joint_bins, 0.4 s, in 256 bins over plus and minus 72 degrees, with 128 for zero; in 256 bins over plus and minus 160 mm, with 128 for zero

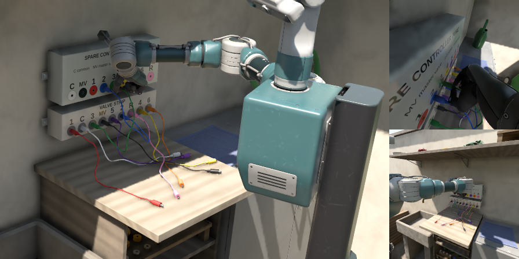R joints 90 46 -91 84 46 -104 148, 652 -356 211, 46 -14 -88, -28 -96 1, 0, tips 17 36 106, 18 57 108, 6 43 73, -10 40 66, -21 39 60. Torso joints 726. Base. Camera -255 1250 864, 35 -86 -38, -91 -41 9

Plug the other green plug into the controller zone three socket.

128 127 128 125 128 129 127 1 128 129 128 128 125 128 128 128 128 128 128 128 128 128 128 128 128 128 128
